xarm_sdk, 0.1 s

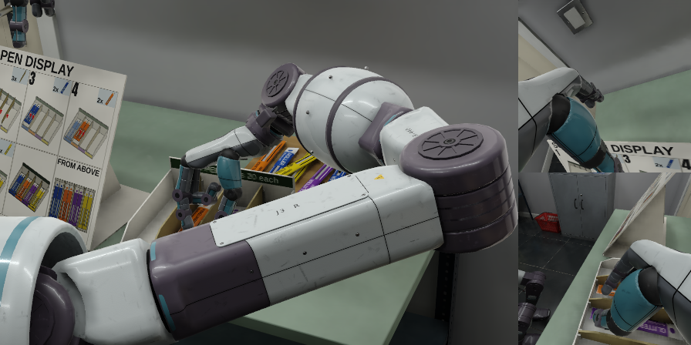R 540 -308 71, -46 16 -87, 35 94 -1, 14, tips 22 34 153, 23 83 155, 9 54 89. L 783 6 321, 0 0 -100, -100 0 0, 119, tips 22 14 152, 30 -130 154, 6 -130 154. Base. Camera -589 -543 852, 85 10 -52, 9 -99 -5
right.set_servo_cartesian([540.2, -307.6, 70.5, -179.4, -29.0, 159.5])
right.set_gripper_position(100)
right.move_thumb(21.6, 34.1, 152.8)
right.move_index(23.4, 82.9, 154.7)
right.move_middle(8.6, 54.2, 88.7)
left.set_servo_cartesian([782.9, 6.3, 321.3, 180.0, 0.0, -90.0])
left.set_gripper_position(850)
left.move_thumb(21.5, 13.6, 151.9)
left.move_index(29.9, -129.6, 153.6)
left.move_middle(5.8, -130.2, 154.5)
base.move(0.0, 0.0, 0.0)

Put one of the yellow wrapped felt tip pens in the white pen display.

right.set_servo_cartesian([540.2, -307.6, 71.5, -179.4, -29.0, 159.5])
right.set_gripper_position(104)
right.move_thumb(21.8, 34.4, 152.9)
right.move_index(23.4, 82.2, 154.6)
right.move_middle(8.6, 54.2, 91.5)
base.move(-0.1, -0.1, 0.0)
